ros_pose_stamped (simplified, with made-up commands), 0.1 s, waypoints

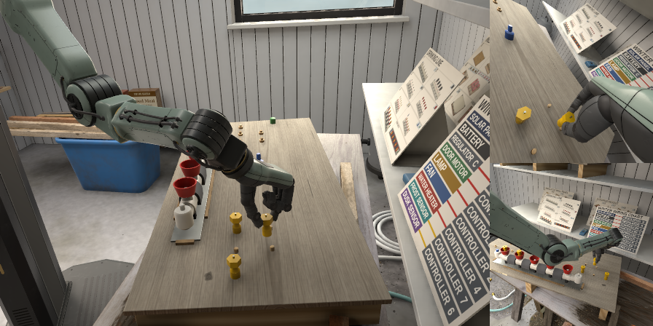R 576 -447 800, 0 -1 -100, 96 28 0, 9, tips 19 35 148, 21 74 150, 8 53 80, -14 49 71. Base. Camera 396 -1098 1264, 19 88 -44, 97 -24 -7
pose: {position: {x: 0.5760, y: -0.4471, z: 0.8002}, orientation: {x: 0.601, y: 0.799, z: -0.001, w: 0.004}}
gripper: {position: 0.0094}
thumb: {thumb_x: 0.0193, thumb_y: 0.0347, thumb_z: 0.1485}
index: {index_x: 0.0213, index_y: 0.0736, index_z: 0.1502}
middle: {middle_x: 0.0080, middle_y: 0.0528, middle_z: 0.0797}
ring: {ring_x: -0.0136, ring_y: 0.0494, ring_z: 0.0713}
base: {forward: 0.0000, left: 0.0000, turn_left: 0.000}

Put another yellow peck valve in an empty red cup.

pose: {position: {x: 0.5622, y: -0.3979, z: 0.8212}, orientation: {x: 0.601, y: 0.799, z: 0.000, w: 0.000}}
gripper: {position: 0.0000}
thumb: {thumb_x: 0.0205, thumb_y: 0.0463, thumb_z: 0.1455}
index: {index_x: 0.0226, index_y: 0.0632, index_z: 0.1467}
middle: {middle_x: 0.0080, middle_y: 0.0538, middle_z: 0.0760}
ring: {ring_x: -0.0136, ring_y: 0.0505, ring_z: 0.0677}
base: {forward: 0.0003, left: 0.0000, turn_left: 0.000}
